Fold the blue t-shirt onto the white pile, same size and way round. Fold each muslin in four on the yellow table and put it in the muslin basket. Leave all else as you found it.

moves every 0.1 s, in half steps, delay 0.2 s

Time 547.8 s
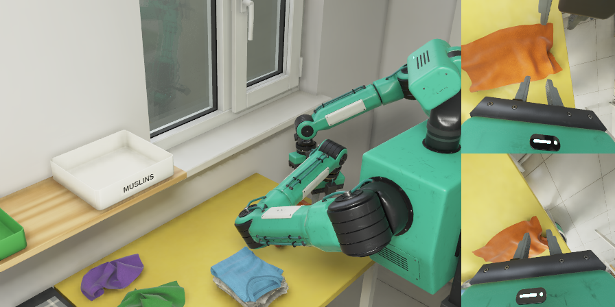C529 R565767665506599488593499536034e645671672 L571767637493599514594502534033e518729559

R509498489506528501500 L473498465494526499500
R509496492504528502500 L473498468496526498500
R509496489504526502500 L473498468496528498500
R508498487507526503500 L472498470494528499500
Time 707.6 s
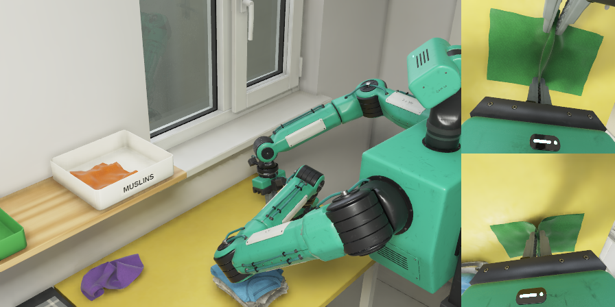C529 R534774640514598484574500567008e611681660 L549779621486598515574500567002e505738537

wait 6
L500498500500500500490
hold
L502498499
hold
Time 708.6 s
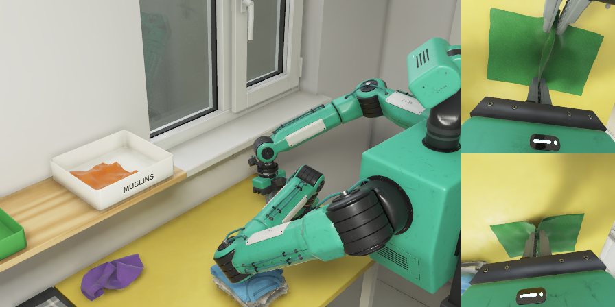C529 R534774640514598484574500567008e611681660 L549779621486598515574501567002e505738537

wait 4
R501492497 L501492497
R501488497 L501484497
R500484500 L499480498
R500482500 L500478500
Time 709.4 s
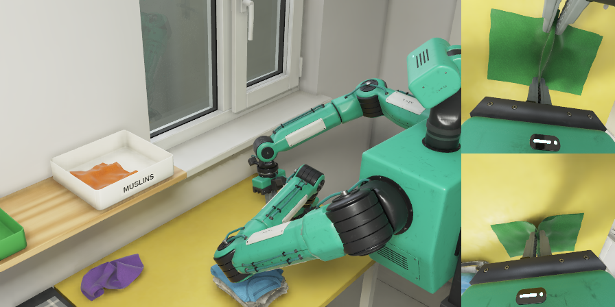C529 R534773640514598484574500567008e611681661 L549778621486598515574501567002e505738537

R501480497 L500474500
R499478496 L499472498
R498476497 L498470497
R498474497 L498468497
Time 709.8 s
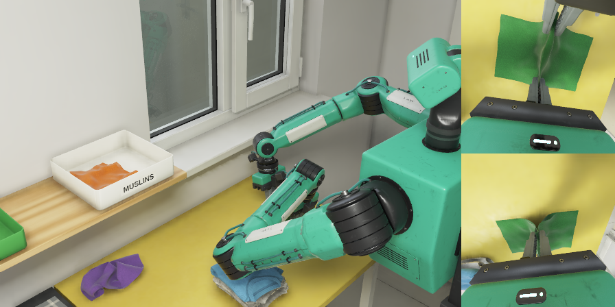C529 R534770640514598484574501567008e611679661 L549773621486598515574501567002e504737538

R498472497 L498468497
R498470497 L498466497e490484507
R497468495e495482496 L497466495e487480509
R497468495e493480497 L495466496e480470509
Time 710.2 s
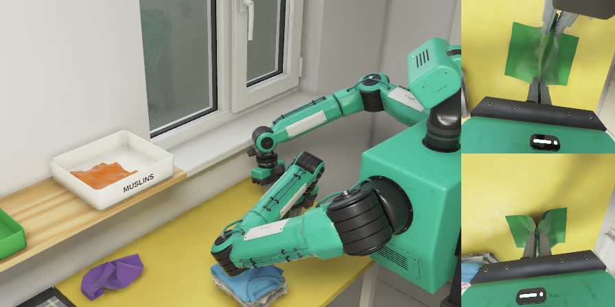C529 R533764640514598484574501567008e612677661 L548767620486598515574500567002e503735539

R494466495 L494462495e474458511
R493464493 L493462493e470452509
R490460490 L490464490e467448505
R489460488 L488464489e467446501
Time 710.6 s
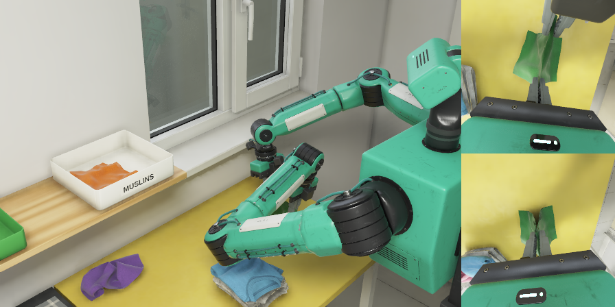C529 R532757639514598484574501567008e611672661 L547759620486598515574500567002e499728541

R488464486 L487466487e470450499
R487468487 L485468486e477466494
R487476487 L485474486e480474492
R487480487 L487480487e479472490
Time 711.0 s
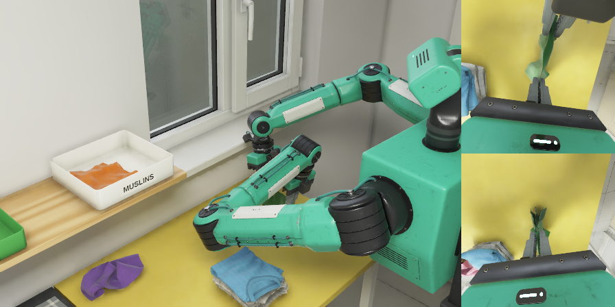C529 R529749637514598484574501567008e610668660 L544752618486598515574500567002e492717542

R485486486 L485486486e480474489
R484488484 L484488484e480476485
R484490484 L483490485
R485492486 L485492486
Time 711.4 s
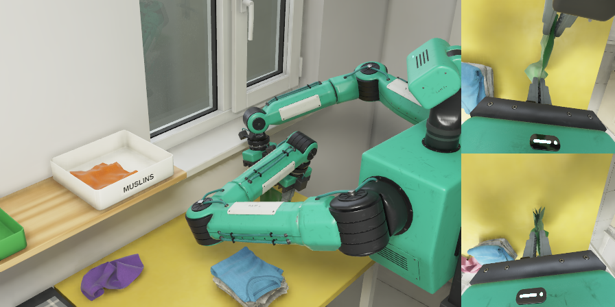C529 R526746634514598484574500567008e607666658 L540748615486598515574501567002e487711540

R487496487 L487494487
R489496488 L488496489
R494498492
L501498497
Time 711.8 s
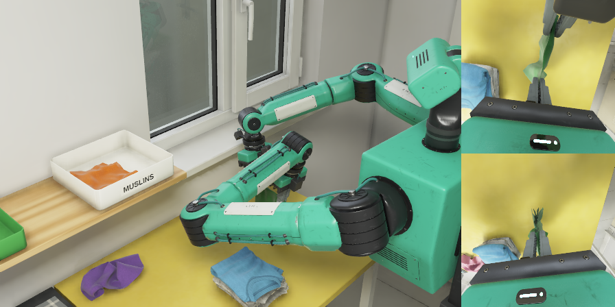C529 R522744632514598484574500567008e604666656 L537746612486598515574500567002e484708536

hold
hold
hold
hold
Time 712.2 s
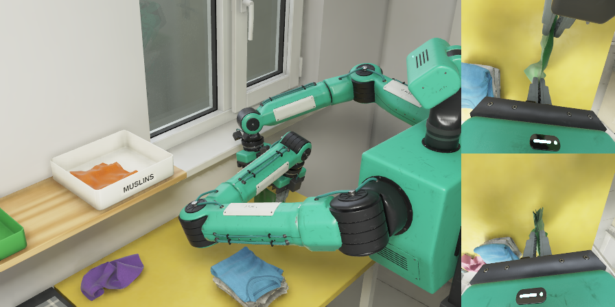C529 R522744631514598484574501567008e603666655 L536746612486598515574500567002e484708535

hold
hold
hold
hold
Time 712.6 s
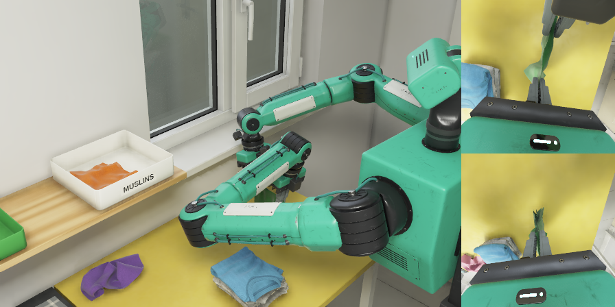C529 R522744631514598484574501567008e603666655 L536746612486598515574500567002e484708535

R504502502 L504502502
R506506505499500503500 L508508504499500503500
R510510508 L511510505498500504500
R511512509497500502500 L512512506
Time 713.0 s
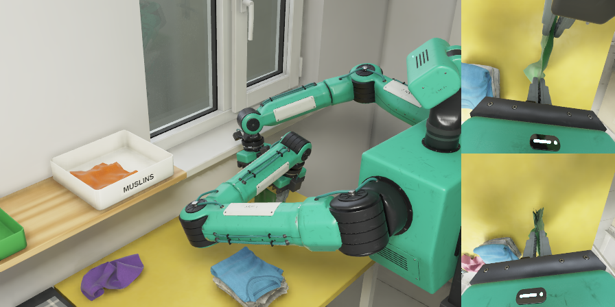C529 R522745631514598484574501567008e603667655 L537747612486598515574501567002e484709536

R511514509497500502500 L513514508497500502500
R512516511498500504500 L512514511498500504500
R513516513498500504500 L515514511498500504500
R516516513496500505500 L515516511496500505500
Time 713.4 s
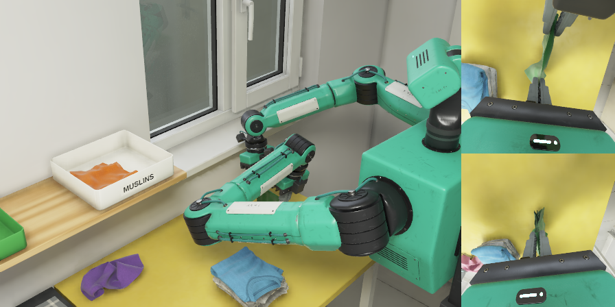C529 R524748634512598482574504567008e606669658 L539750614484598513574504567002e486710539

R516516513496500505500 L516516513496500505500
R517518515496500505500e514512510 L517516515498500504500
R519518516496500505500 L519516516498500504500
R519518516496500505500 L519518516496500505500
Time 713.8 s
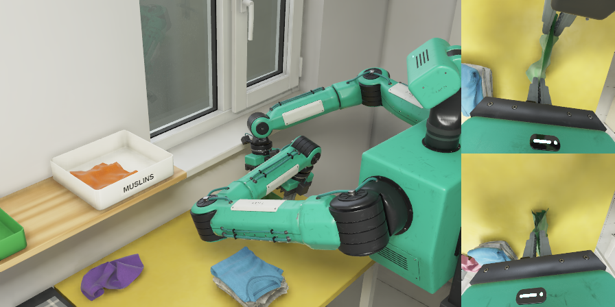C529 R527752637508598479574508567008e611672660 L542754617480598510574508567002e490711544

R520518518495500503500 L520518518496500505500
R521520520495500503500 L521518520496500505500
R521520520496500505500 L521518520496500505500
R520520518496500505500 L520520518496500505500e525498529
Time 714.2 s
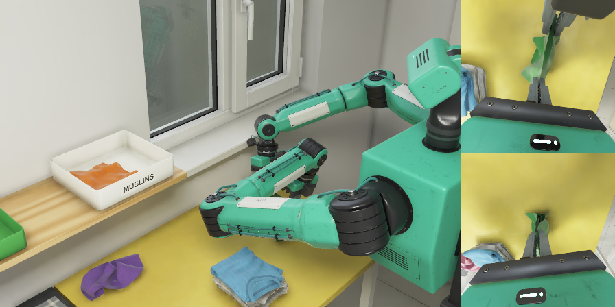C529 R531757641505597476573513567008e616674663 L546758621477597507574512567002e495712549

R521522520496500505500 L520520518496500505500
R521522520496500505500 L521518520496500505500
R521520520496500505500e525512507 L521518520496500505500
R521520517496500505500 L521518520498500504500
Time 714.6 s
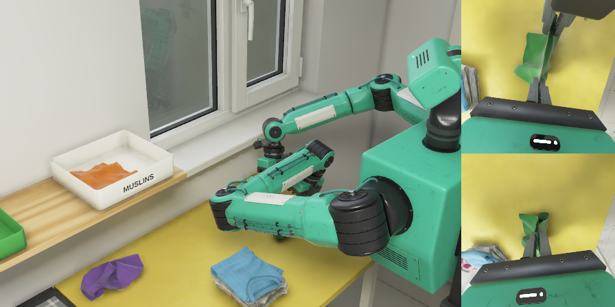C529 R536762646502596473573517566008e622679666 L551763626473596504573518566002e501712556

R522518519498500504500 L522518519498500504500
R521520520498500504500 L521520517496500505500
R519518521496500505500 L518518519496500505500
R520518518495500503500 L518516519498500504500
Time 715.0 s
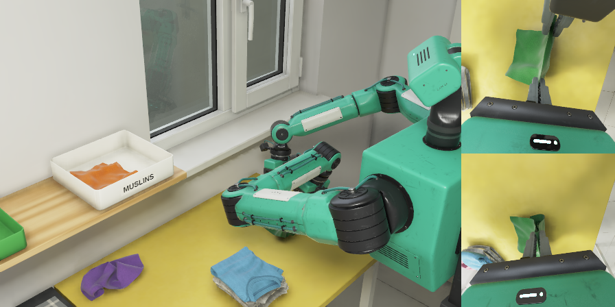C529 R540767651498596470572522566008e628681668 L555768631470595501572522566002e508713561

R520516518497502502500 L520514518498502504500
R519516516498500504500 L520514518498502504500
R519514516498500504500 L519514516498500504500
R519514516498500504500e512510504 L519512516498500504500
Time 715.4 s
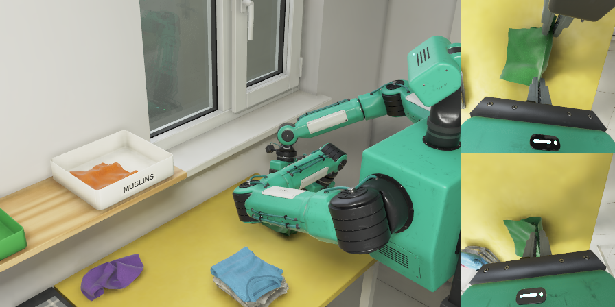C529 R545771655495594467572526565008e633685669 L560772636467594498572526565002e516714566

R519514516498500504500 L517510515497500502500
R517510515497500502500 L515510514497500502500
R515508514497500502500 L515508514499500503500
R513510513 L515510511499500503500
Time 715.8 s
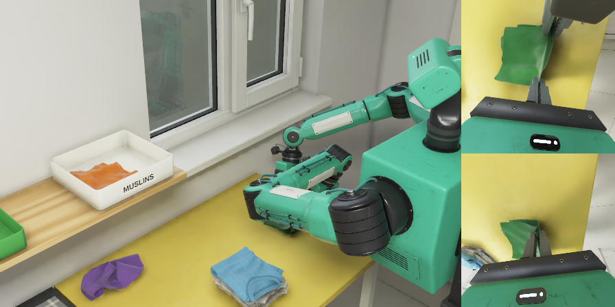C529 R549775659493594465571529564008e638687670 L564775640465594496571529564002e523716570

R512508511499500503500 L514508510499500503500
R512508511 L512506511499500503500
R513506508498500501500 L511504509498500501500
R509504506498500501500 L509504506498500501500e521492512
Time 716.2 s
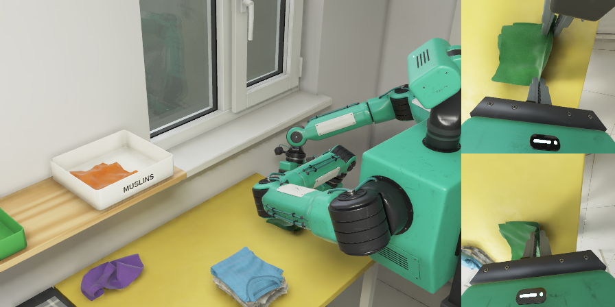C529 R552777663491593464570532564008e641689671 L567777643463593495570531564002e529716573

R504502502 L504502502
hold
hold
hold
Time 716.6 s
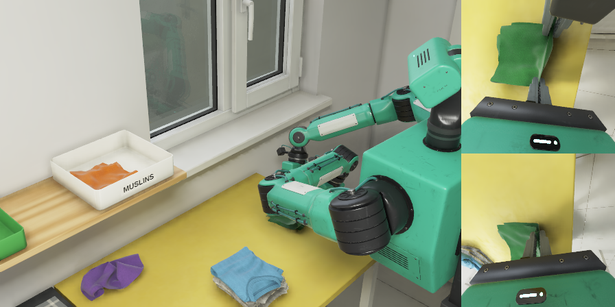C529 R553779664490592463570533564008e643691671 L568778644462592494570533564002e532715575

hold
R501496497500500500526
hold
hold
hold
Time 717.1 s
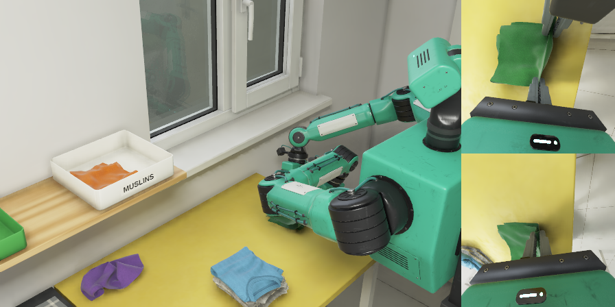C529 R553778664490592463570533564015e643691671 L568779644462592494570533564002e532715575

R500498500
R499492506
R496486512
R495478518500502500500
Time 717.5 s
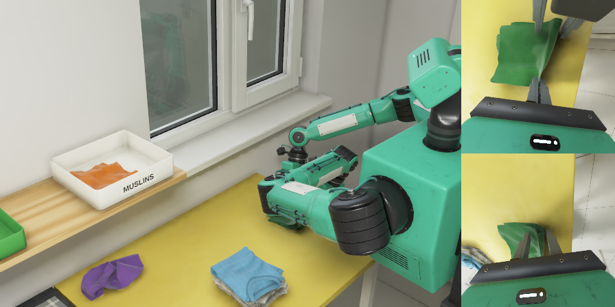C529 R553778665491592463570533564034e643691671 L568779644462592494570533564002e532715575

R495474521501504497500
R497466524504508492500e486476500
R500460524506512488500e481468501
R501454526506514488500
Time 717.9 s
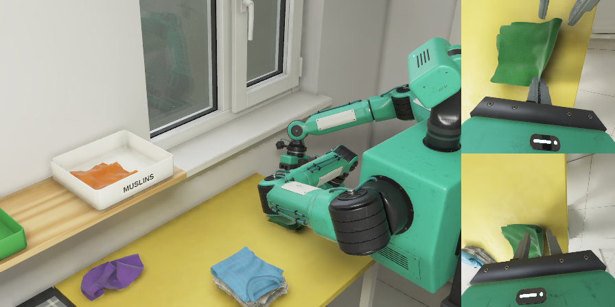C529 R552774669491593463572531562034e643689671 L568779644462592494570533564002e532715575

R502450528508516487500
R505452528511518488500
R508452526511518488500
R509456523513520491500
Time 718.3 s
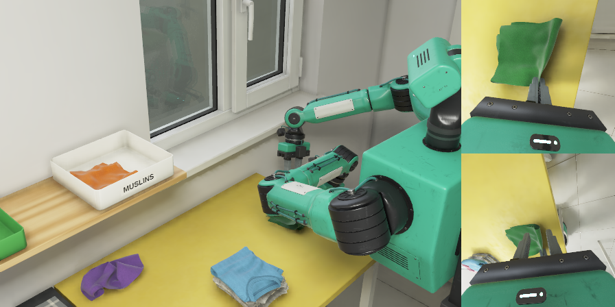C529 R553764676496595470581521555034e641682671 L568779644462592494570533564002e532715575

R509458523518522495500e506462501 Le503502501
R510460522518522495500e510462500
R510462522517522496500e507468500
R511468519515520497500
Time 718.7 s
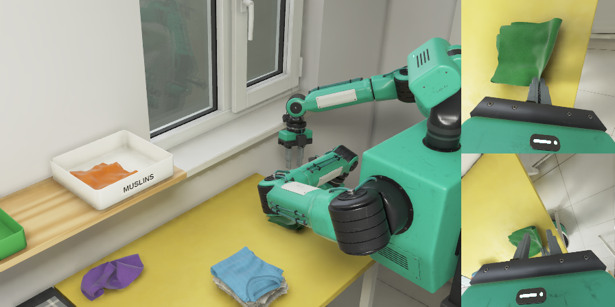C529 R555755682498598481590510543034e642674672 L568779644462592494570533564002e532715575

R510470518517518496500
R511476512514516495500
R510478510512514497500
R508484509511512498500
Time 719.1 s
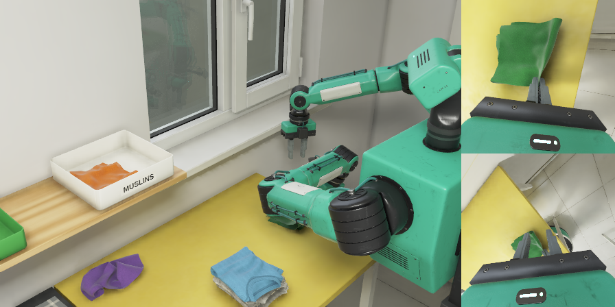C529 R557748686499600493596503529034e645667672 L568779644462592494570533564002e532715575

R507486507507510500500
R504492502504506499500
hold
R499498496
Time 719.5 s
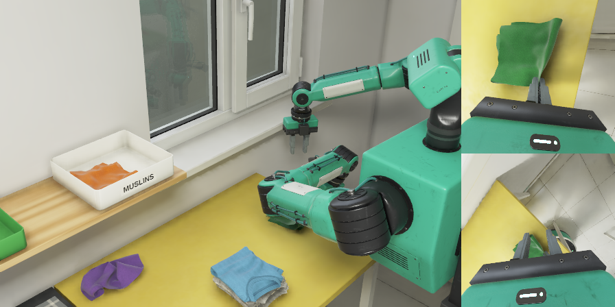C529 R559745689499600500598501521034e647664672 L568779644462592494570533564002e532715575

hold
L501496497
L497482495503500498500
L493466493505500494500
L489456488508500490500
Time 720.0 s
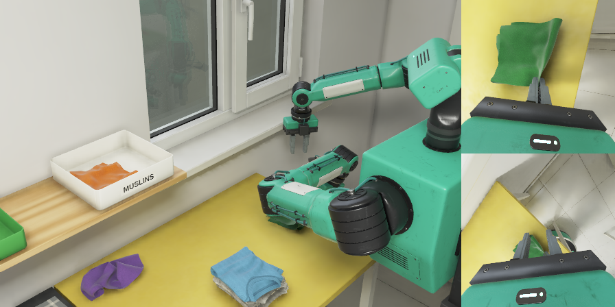C529 R559745689500600500598500521034e647663672 L568778644462592494570533564002e532715575

L489452488508500490500
L488452489508500490500
L487452487508500490500
L485450486510500490500e456484482
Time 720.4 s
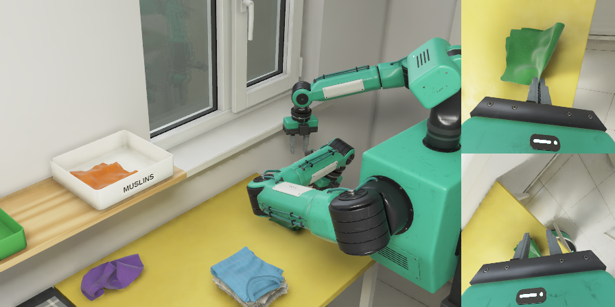C529 R558745688500600500598500521034e647663672 L566770643468595499572524565002e524713572

L484446484509500492500
L481444484505500494500
L479444483504500495500
L475444481504500495500e459456487
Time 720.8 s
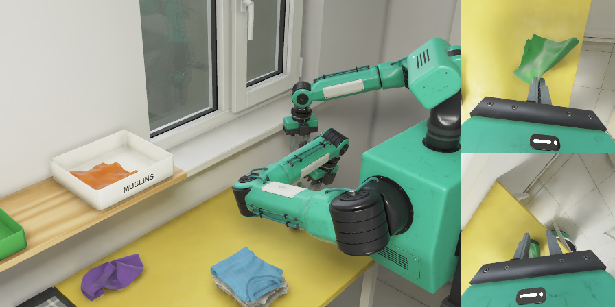C529 R559745689500600500598500521034e647663672 L563759640475597506573515566002e515710568

L472440480e454442486
L469438480502500496500e458448485
L468440478504500495500e458448481
L464438476504498495500e456448475
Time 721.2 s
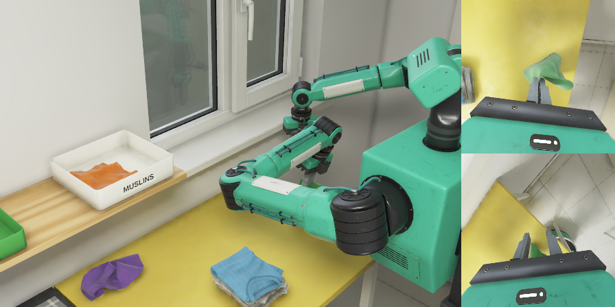C529 R559745689500600500598500521034e647663672 L558746637478597509574510567002e506702565

L465436473504498495500
L465434473504500495500e462462470
L462436473504500495500e461444468
L462434470504500495500e460444462
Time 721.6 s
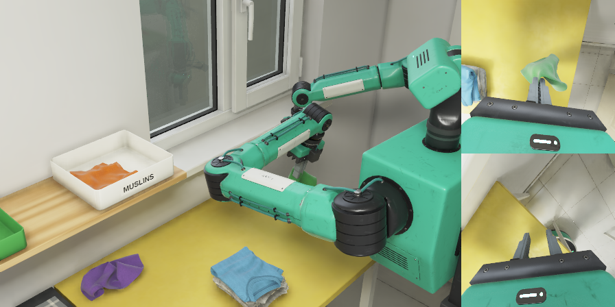C529 R559745689500600500598500521034e647663672 L550733632482598512574505567002e496691559

L463432467502500496500
Re493506500 L463430464501502497500e468452461
Re493506500 L463430464e469436458
L464426462500502500500e472446459
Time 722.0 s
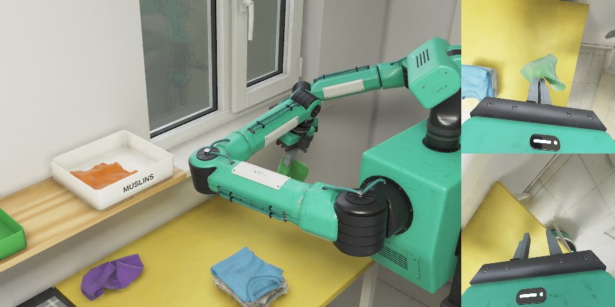C529 R559745689500600500598500521034e647663672 L542718626485598515574501567002e487680551

L464422462500502500500e474442455
L463422460500502500500e479428451
L462422458500502500500e482436449
L462418458e483434444
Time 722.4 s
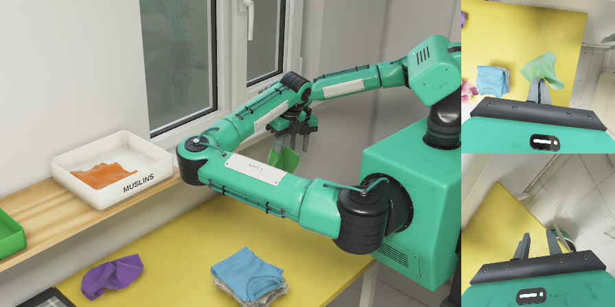C529 R559745689500600500598500521034e647663672 L534702618486598516576500566002e481667542

L461420457500502500500e487442446
L459422455498504501500e488454447
L459424455e491444438
L458428453499502498500e493454440
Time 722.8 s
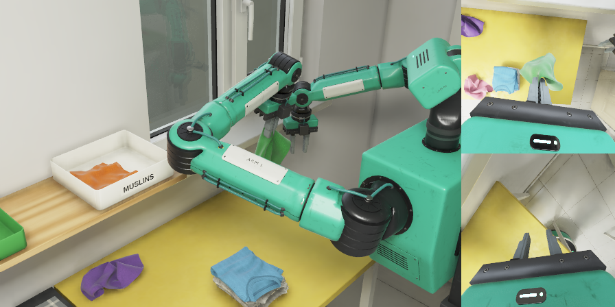C529 R559745688500600500598500521034e647664672 L525685610486598516577500564002e477652529

L457432452e496458437
L456438453500502500500e497458436
L453440452500504500500e495474440
L452450451e495484443
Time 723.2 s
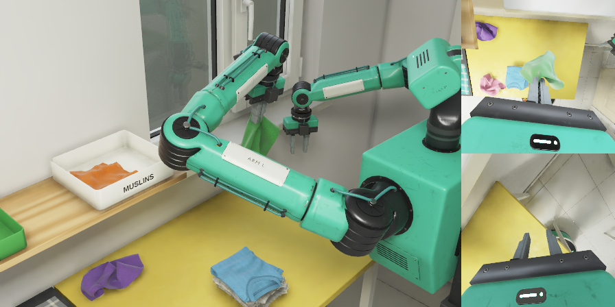C529 R559745688500600500598500521034e647664672 L516670600487598516578500563002e476641515

L449458450500502500500e499480435
L448462449501504502500e499486438
L445466448e493504444
L439470447501502502500e493512447
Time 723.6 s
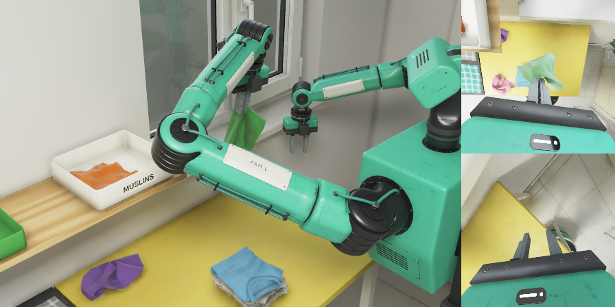C529 R558745688500600500598500521034e647664672 L505659590488598516579500561002e475635501

L435472448501502502500e498504441
L433472449501504502500e504496439
L432472447e503502444
L429474447502502503500
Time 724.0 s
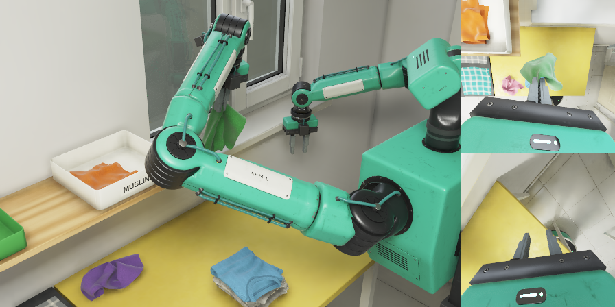C529 R558745688500600500598500521034e647664672 L491652578487598518581500559002e474636487

L428476448502502503500
L426478449501502502500
L424480450501502502500
L426482452501504502500e501512470
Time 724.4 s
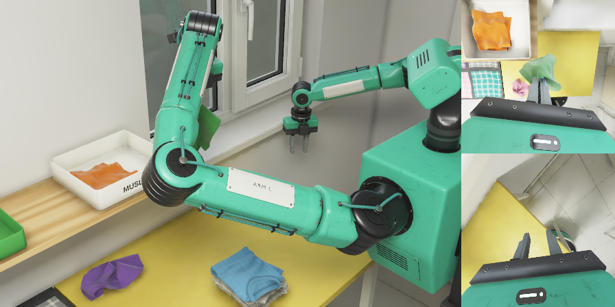C529 R558745688500600500598500521034e647664672 L475647567486597520582500557002e474638475

L429484454e502510474
L431486455502502503500e501510480
L432490457502502503500e500510483
L434492460501502502500
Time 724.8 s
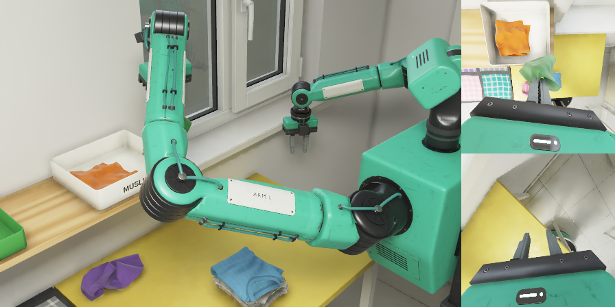C529 R558745688500600500598500521034e647664672 L458643557486597521583500555002e474641468

L435494462501502502500
L437498465501502502500
L437498468499504503500
L439498471
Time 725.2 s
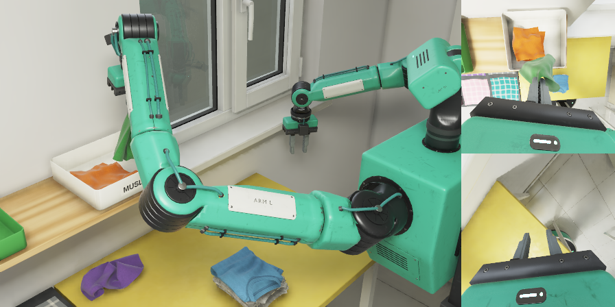C529 R558745688500600500598500521034e647664672 L443642548486596523584500554002e474644464

L440500476500502500500
L440500480500502500500e499492516
L440502483499502503500e500490517
L443502484499502503500
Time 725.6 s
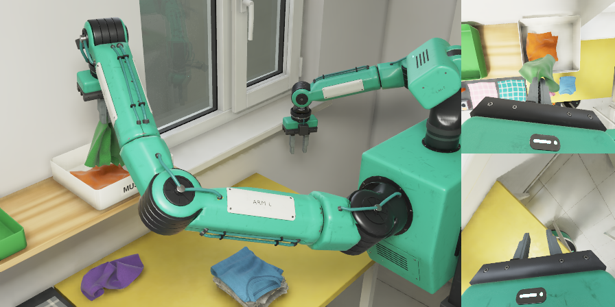C529 R558745688500600500598500521034e647664672 L428642542486596523586500552002e474645465

L444502485
L443502488501502502500
L446504489
L450504491498502501500
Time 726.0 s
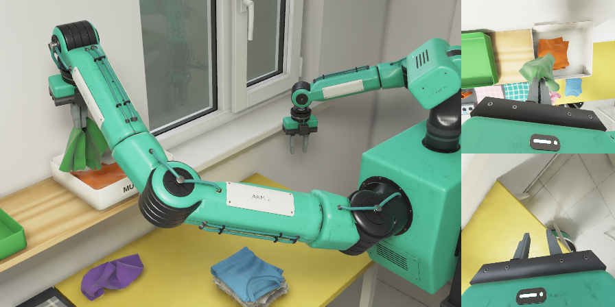C529 R558745688500600500598500521034e647664672 L414643538486596523586500550002e474643469

L451504492498502501500
L454504493499502503500
L457504493501502502500
L459504494
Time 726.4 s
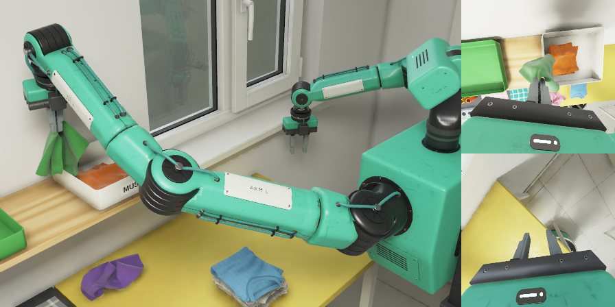C529 R558745688500600500598500521034e647664672 L401645536487596524587500549002e473641477

L465504495498502501500
L483500497
L499498498
hold
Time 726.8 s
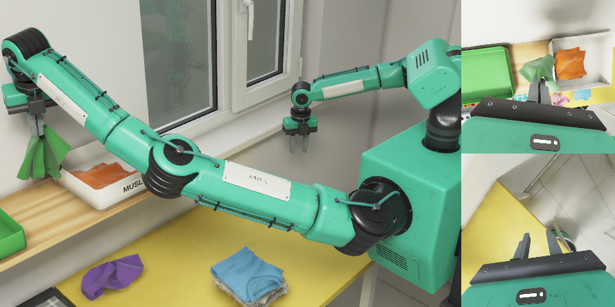C529 R558745688500600500598500521034e647664672 L391647535488596524588500547002e473638487

hold
hold
hold
L507498503
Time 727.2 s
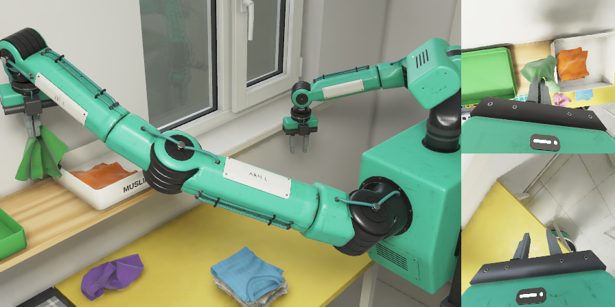C529 R558745688500600500598500521034e647664672 L391647535487596524588500547002e473638488

L509496503
hold
L507498500
hold
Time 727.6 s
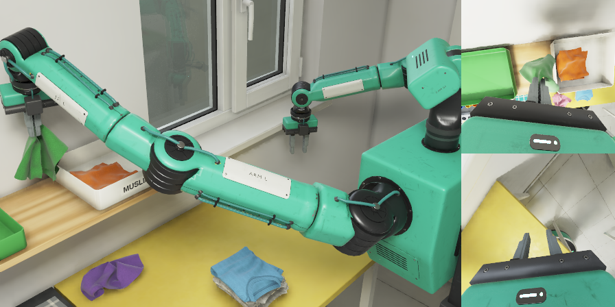C529 R558745688500600500598500521034e647664672 L391647535487596524588500547002e473638488

hold
hold
hold
hold
